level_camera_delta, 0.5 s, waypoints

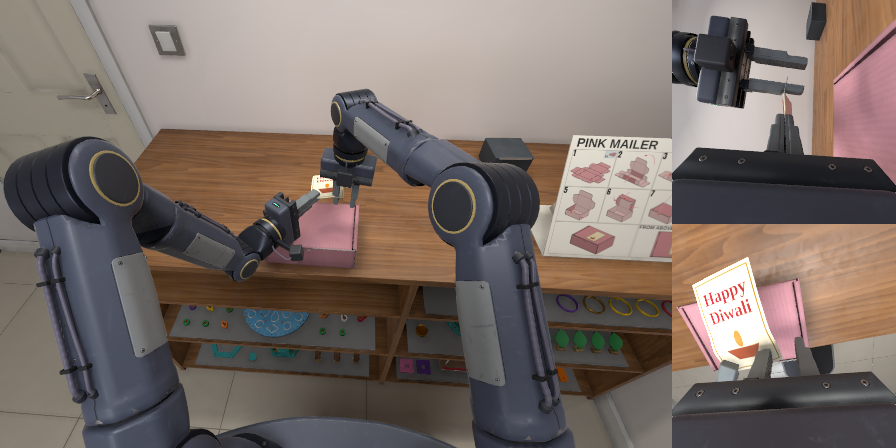R 20 523 547, -6 100 0, 98 6 -21, 28. L -51 510 545, 63 -1 77, 0 100 1, 0. Base. Camera 684, 0 74 67, 100 0 0

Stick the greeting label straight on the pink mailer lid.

R483500506500503498496 L485501508498494500500 B500500501
